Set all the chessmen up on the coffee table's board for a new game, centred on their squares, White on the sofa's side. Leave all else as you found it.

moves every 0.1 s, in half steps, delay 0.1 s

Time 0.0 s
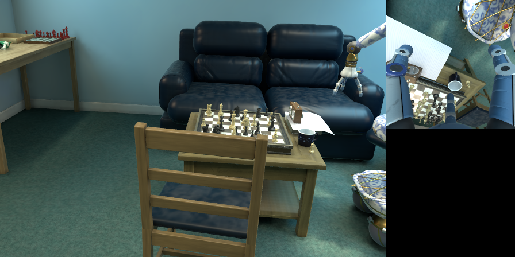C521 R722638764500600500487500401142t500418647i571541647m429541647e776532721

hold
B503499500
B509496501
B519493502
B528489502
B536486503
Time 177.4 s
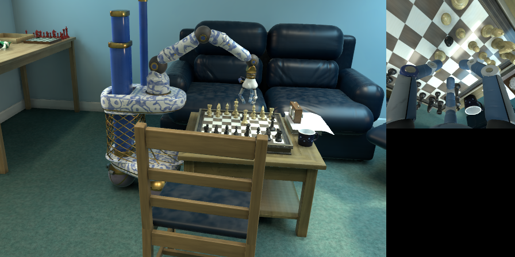C521 R586664783500600500600500508037t500474647i523513646m477513647e513565777

R487518472
hold
hold
hold
R502520501
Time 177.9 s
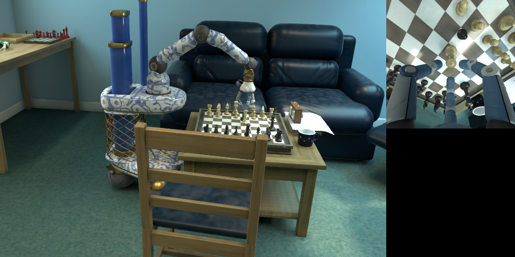C521 R583666775500600500600500509037t500474647i523513646m477513647e512564774

R502538501
R502542501
R499534502t500503500i498499500m502499500
R500524500t500505500i496498500m504498500
R500514500t500505500m504498500
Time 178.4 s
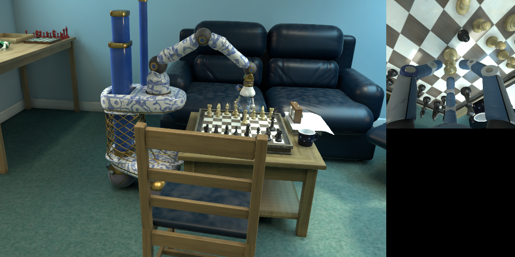C521 R583674776500600500600500508036t500474647i523513646m477513647e514568773

Rt500505500i496498500m504497500
Rt500505500i496497500m504497500
Rt500505500i496497500m504497500
Rt500505500i496497500m505498500
Rt500505500i496498500m505498500
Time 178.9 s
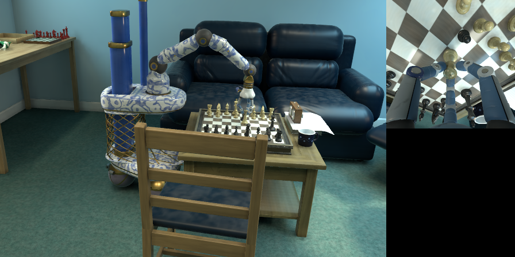C521 R583676775500600500600500508021t500482647i517510647m483509647e515569773

Rt500505500i496498500m505498500
Rt500501499i498499499m502499499
Rt500504498i494497497m506496497
R500498500t500507496i490494494m510494494
R500484500500498500500
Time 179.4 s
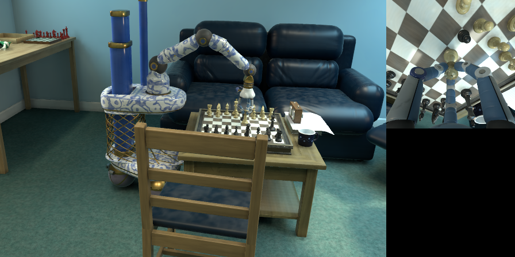C521 R583676776500600500600500508015t500486647i514508647m486508647e515569773

R501464504
R502440513500494500500
R504424525500490500500i492495496
R504426548500482500500
R506442570500474500500
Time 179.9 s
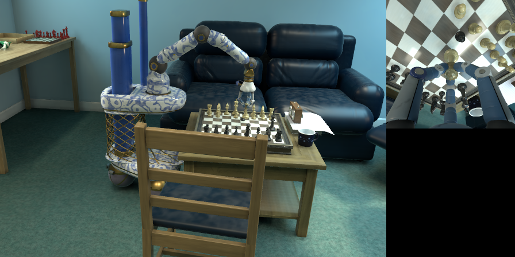C521 R584665778500600500599500513013t500487646i513507646m487507646e512564775

R509466586500466500500
R511488593502464501500
R511506598502462501500
R512518596500464500500
R509540580500468500500
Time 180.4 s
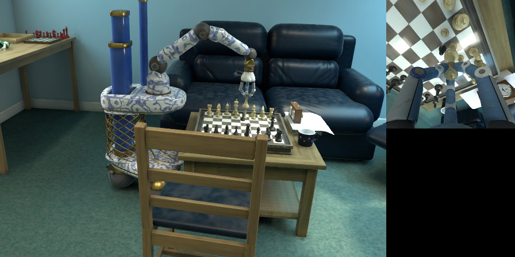C521 R586657801500600500591500541013t500487646i513507646m487507646e513562784

R505558562500476500500
R504560536500486500500e524534509
R501548515
R501528504503498499500
hold
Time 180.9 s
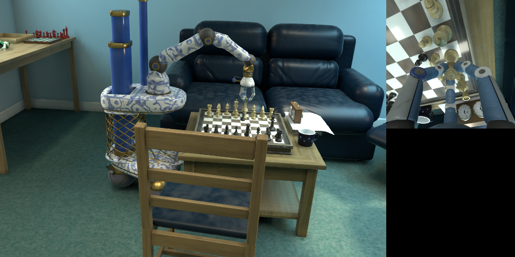C521 R588670814500600500582501557013t500487646i513507646m487507646e520570789

hold
hold
hold
R499510497
R497520497
R499522497
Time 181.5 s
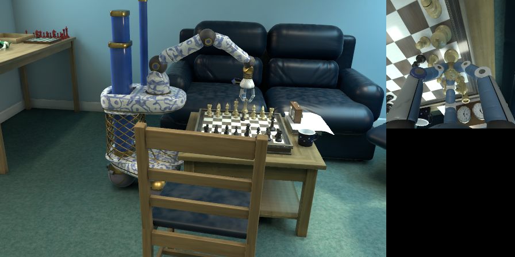C521 R588672815500600500582500558013t500487646i513507646m487507646e520571789

R501518498t500505497i494497497m507497496
R501514498t500502499i498499499m502499499
R500508500t500499500i501500500m499500500
Ri501500500m499500500
Rt500498500i501501500m498501500
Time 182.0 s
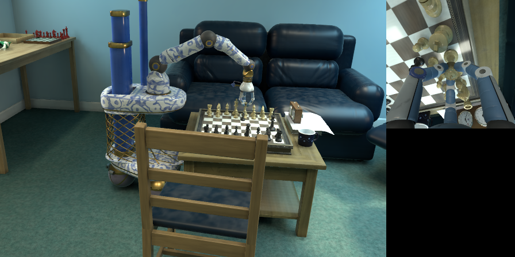C521 R588677814500600500582500558015t500486646i514508646m486508646e522573789

Rt500497500i502501500
R498500499t500493500i505503500m495503500
Rt500490500i508505500m492505500
R500500500i506504500
hold
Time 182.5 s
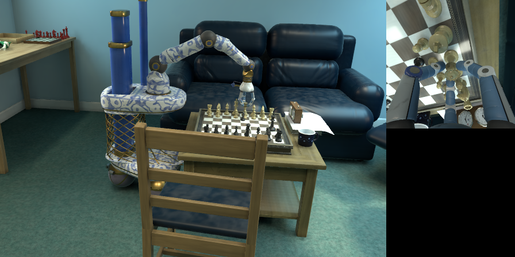C521 R587677814500600500582500558027t500478646i519511646m481510646e522573789

R500488500
R499468497t500500501m501500500
R497444490500498500500t500504500i496498500m504498500
R495426479500496500500t500505500
R489446454500488500500m503498500
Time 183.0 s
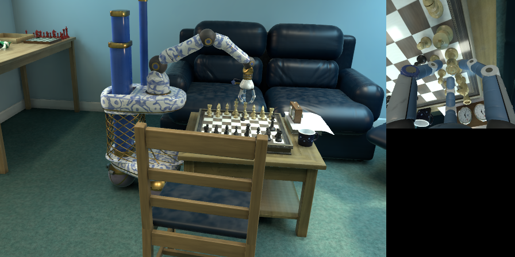C521 R587670813500600500581500558034t500475647i522513646m478513646e519570788

R484490428500482500500t500503499i498498499m503498499
R483530419499480502500t500500501i500500501m501500500
R481552423499480502500t500501500i498499500m502499500
R486556440500484500500t500504499i494497498m506497498
R491548461500490500500t500499500i499500500m500500501
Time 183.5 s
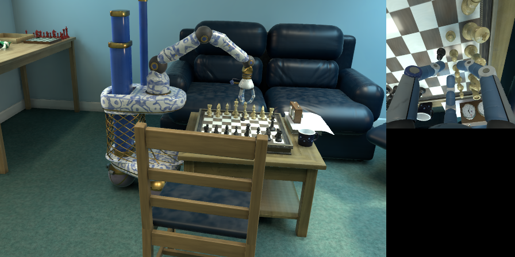C521 R583670796500600500572500570026t500479647i519511647m482511646e515566779

R494530481t500499501m498501501
Rt500498501
hold
hold
R502514501i501500500
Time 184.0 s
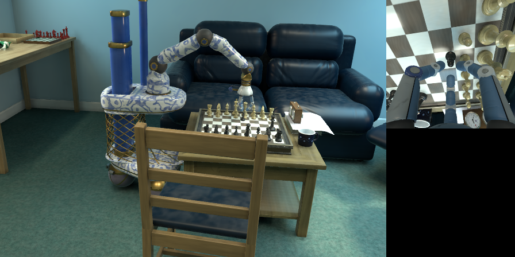C521 R582677791500600500569500573025t500479647i517510646m482511647e516569775

R502528501
R502534501
R499528502t500504500i498499500m503498500
R499518502t500506500i496498500m505497500
R498510499t500506500
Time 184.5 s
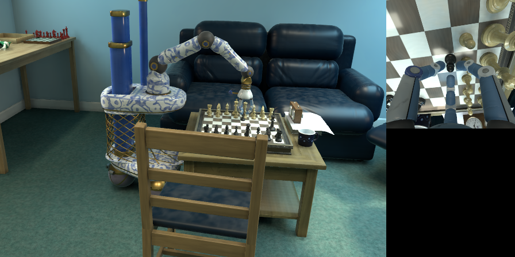C521 R582683791499600500569500573025t500480647i518510646m482510647e518572776

Rt500506500i496498500m505497500
R500502500t500506500i496497500m505497500
Rt500506500i496497500m505497500
Rt500502499i499500500m502499499
Rt500505497i495498497m506497496
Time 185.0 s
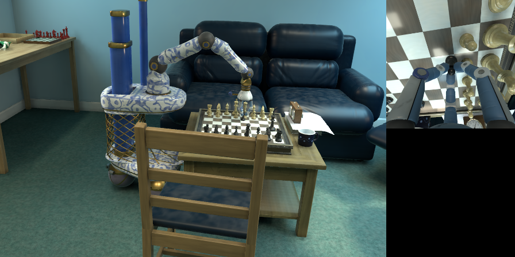C521 R582684791500600500569500573011t500488648i513508647m488507648e519573776

Rt500508496i491495495m510494494
Rt500508496i490494494m511493494
hold
R501496498
R502482490e491494488
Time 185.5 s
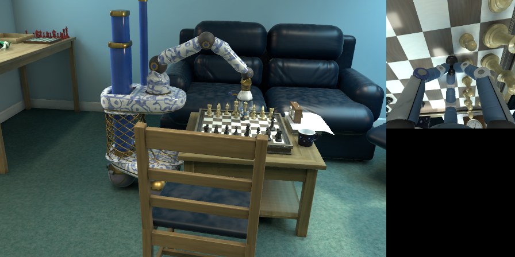C521 R582684791500600500569500573009t500489647i512507646m489507647e519573776

R504470476500504500500
R511468447500510500500
R515474416500514500500
R520484399500516500500
R520492392500516500500
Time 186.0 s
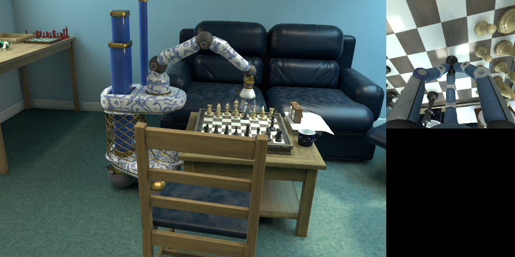C521 R585677777500600500574500567009t500489647i512507646m489507647e516572771

R520498392500516500500
R521496390501518498500
R520496392498518499500
R521498390498518499500
R522498393498516499500
